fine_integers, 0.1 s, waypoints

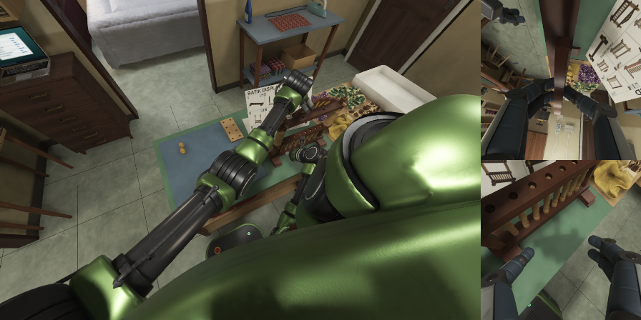R 339 -490 140, 28 -55 -79, -64 -72 27, 83, tips 0 -50 145, 12 50 147, -12 50 147. L 458 -530 346, -13 -63 -77, 99 -7 -11, 6, tips 0 10 144, 12 -13 147, -12 -13 146. Base. Head -26 61. Camera 92 -32 853, 43 -21 -88, -43 -90 0
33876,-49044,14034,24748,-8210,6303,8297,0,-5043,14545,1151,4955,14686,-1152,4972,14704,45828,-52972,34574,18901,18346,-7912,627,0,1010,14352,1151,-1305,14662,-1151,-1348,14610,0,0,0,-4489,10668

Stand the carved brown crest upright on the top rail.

33874,-49044,14037,24783,-8117,6270,8389,0,-5182,14593,1151,5073,14673,-1151,4996,14701,44861,-52992,34622,18911,18106,-7933,0,0,-1993,12545,1152,1529,13143,-1152,1306,13199,1,-40,6,-4472,10668
